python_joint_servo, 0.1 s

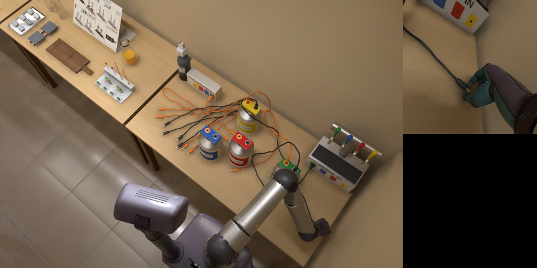R joints 6 80 -35 100 -32 -40 53, 481 -274 796, -2 -4 -100, 92 -40 0, 8, tips 18 30 124, 16 62 124, 7 45 62, -10 43 55, -22 42 50. Torso joints 815. Base. Camera -78 -83 2588, 31 29 -91, 63 -77 -4
arm.servo_j([0.112, 1.392, -0.613, 1.738, -0.558, -0.701, 0.925])
arm.gripper.move(0.008)
arm.move_thumb(0.018, 0.030, 0.124)
arm.move_index(0.016, 0.062, 0.124)
arm.move_middle(0.007, 0.045, 0.062)
arm.move_ring(-0.010, 0.043, 0.055)
arm.move_little(-0.022, 0.042, 0.050)
torso.move(0.815)
base.move(0.000, 0.000, 0.000)

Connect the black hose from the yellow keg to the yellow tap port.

arm.servo_j([0.035, 1.382, -0.648, 1.773, -0.483, -0.659, 0.884])
arm.gripper.move(0.010)
arm.move_thumb(0.016, 0.028, 0.124)
arm.move_index(0.015, 0.064, 0.125)
arm.move_middle(0.007, 0.044, 0.066)
arm.move_ring(-0.010, 0.041, 0.061)
arm.move_little(-0.021, 0.040, 0.055)
